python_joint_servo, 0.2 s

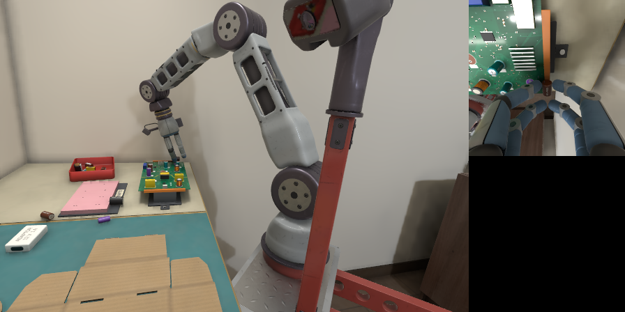R joints 8 26 96 -16 71 46, 815 -132 864, -25 -23 -94, 69 -73 -1, 16, tips 18 -15 147, 18 17 147, -18 10 145, -18 -8 146. Torso joints 226. Base. Camera 224 591 1129, 43 -87 -26, -88 -46 8
arm.servo_j([0.134, 0.459, 1.680, -0.276, 1.240, 0.802])
arm.gripper.move(0.016)
arm.move_thumb(0.018, -0.015, 0.147)
arm.move_index(0.018, 0.017, 0.147)
arm.move_middle(-0.018, 0.010, 0.145)
arm.move_ring(-0.018, -0.008, 0.146)
torso.move(0.226)
base.move(0.000, 0.000, 0.000)

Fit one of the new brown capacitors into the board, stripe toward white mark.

arm.servo_j([0.189, 0.402, 1.749, -0.173, 1.121, 0.710])
arm.gripper.move(0.026)
arm.move_thumb(0.018, -0.021, 0.147)
arm.move_index(0.018, 0.021, 0.147)
arm.move_middle(-0.018, 0.019, 0.146)
arm.move_ring(-0.018, -0.019, 0.147)
